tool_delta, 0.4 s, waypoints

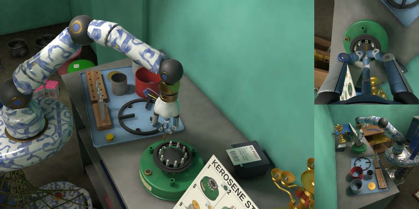R 61 833 785, -1 100 0, 93 1 37, 2, tips 0 -10 146, 7 5 146, -8 3 146. Base. Camera 1052, 3 68 74, 100 -4 0

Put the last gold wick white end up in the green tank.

R499501509499499501498t500512494i487490491m516491490 B500500500
